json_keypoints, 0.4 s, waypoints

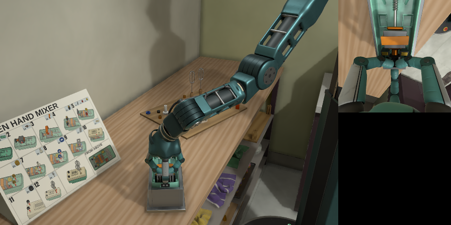R 546 266 108, 1 -2 -100, -89 45 -2, 7, tips 0 -11 135, 10 6 135, -12 7 137. Base. Camera 511 1020 702, 2 -89 -45, -100 -2 -1
{"arm": {"points": [545.0, 267.8, 228.0, 558.3, 259.4, 108.3, 534.1, 271.8, 107.8], "thumb": [0.0, -11.2, 134.9], "index": [9.7, 5.6, 134.9], "middle": [-11.6, 6.7, 136.6]}, "base": [0.0, 0.0, 0.000]}

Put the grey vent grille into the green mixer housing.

{"arm": {"points": [545.0, 267.8, 221.9, 555.1, 261.2, 102.1, 537.3, 270.3, 101.8], "thumb": [0.0, -8.8, 133.3], "index": [5.6, 2.7, 131.9], "middle": [-3.2, 2.5, 131.3]}}
